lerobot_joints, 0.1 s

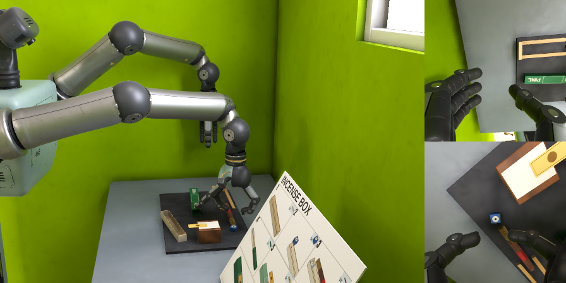R joints 107 -8 -128 47 -71 40 -12, 663 -22 65, -1 0 -100, -93 38 1, 35, tips 0 -29 128, 23 103 129, 0 24 131, -23 102 129. L joints 131 -16 129 87 66 40 -67, 583 342 171, 0 0 -100, 0 -100 0, 39, tips 0 29 145, 23 -28 147, 0 -28 147, -23 -28 147. Torso joints 592. Base. Camera 613 -1276 637, -1 96 -28, 100 1 0
{"right_j1.pos": 107.4, "right_j2.pos": -7.6, "right_j3.pos": -128.0, "right_j4.pos": 47.1, "right_j5.pos": -71.3, "right_j6.pos": 39.8, "right_j7.pos": -12.4, "right_grip.pos": 28, "right_thumb_x.pos": 0.0, "right_thumb_y.pos": -29.0, "right_thumb_z.pos": 128.4, "right_index_x.pos": 23.0, "right_index_y.pos": 102.5, "right_index_z.pos": 129.2, "right_middle_x.pos": 0.0, "right_middle_y.pos": 24.2, "right_middle_z.pos": 130.7, "right_ring_x.pos": -23.0, "right_ring_y.pos": 102.5, "right_ring_z.pos": 129.3, "left_j1.pos": 130.6, "left_j2.pos": -15.7, "left_j3.pos": 128.9, "left_j4.pos": 87.4, "left_j5.pos": 66.0, "left_j6.pos": 39.7, "left_j7.pos": -66.7, "left_grip.pos": 31, "left_thumb_x.pos": 0.0, "left_thumb_y.pos": 29.4, "left_thumb_z.pos": 145.0, "left_index_x.pos": 23.0, "left_index_y.pos": -27.6, "left_index_z.pos": 146.8, "left_middle_x.pos": 0.0, "left_middle_y.pos": -27.6, "left_middle_z.pos": 146.8, "left_ring_x.pos": -23.0, "left_ring_y.pos": -27.6, "left_ring_z.pos": 146.8, "t1.pos": 592.3, "forward.pos": 0.0, "left.pos": 0.0, "turn_left.pos": 0.0}

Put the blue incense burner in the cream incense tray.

{"right_j1.pos": 107.4, "right_j2.pos": -7.6, "right_j3.pos": -128.0, "right_j4.pos": 47.1, "right_j5.pos": -71.3, "right_j6.pos": 39.8, "right_j7.pos": -12.4, "right_grip.pos": 27, "right_thumb_x.pos": 0.0, "right_thumb_y.pos": -29.6, "right_thumb_z.pos": 130.1, "right_index_x.pos": 23.0, "right_index_y.pos": 102.8, "right_index_z.pos": 128.9, "right_middle_x.pos": 0.0, "right_middle_y.pos": 21.6, "right_middle_z.pos": 129.7, "right_ring_x.pos": -23.0, "right_ring_y.pos": 102.8, "right_ring_z.pos": 129.0, "left_j1.pos": 130.6, "left_j2.pos": -15.7, "left_j3.pos": 128.9, "left_j4.pos": 87.5, "left_j5.pos": 65.9, "left_j6.pos": 39.7, "left_j7.pos": -66.8, "left_grip.pos": 31, "left_thumb_x.pos": 0.0, "left_thumb_y.pos": 29.4, "left_thumb_z.pos": 145.0, "left_index_x.pos": 23.0, "left_index_y.pos": -27.7, "left_index_z.pos": 146.7, "left_middle_x.pos": 0.0, "left_middle_y.pos": -27.7, "left_middle_z.pos": 146.7, "left_ring_x.pos": -23.0, "left_ring_y.pos": -27.7, "left_ring_z.pos": 146.7, "t1.pos": 592.4, "forward.pos": 0.0, "left.pos": 0.0, "turn_left.pos": 0.0}
